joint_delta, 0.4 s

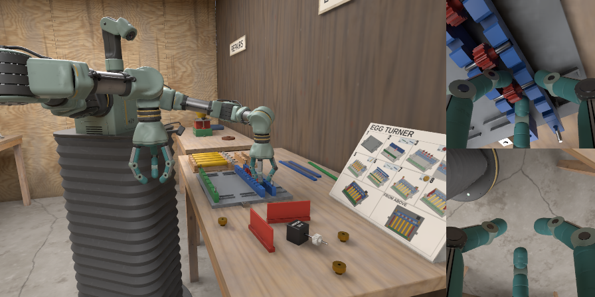R joints 109 67 -106 136 -116 104 -81, 340 -297 164, 0 0 -100, 43 -90 0, 37, tips 0 -26 146, 23 13 147, -23 13 147. L joints 76 21 -81 77 -139 109 51, 565 104 41, 0 0 -100, 86 51 0, 29, tips 0 27 146, 19 -9 147, -19 -9 147. Torso joints 410. Base. Camera 728 -919 387, -29 93 -21, 96 29 -2

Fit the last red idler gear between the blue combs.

R500500500500500500500499i500500500m500500500 L500500500500500500500509t500500500i505496500m495496500
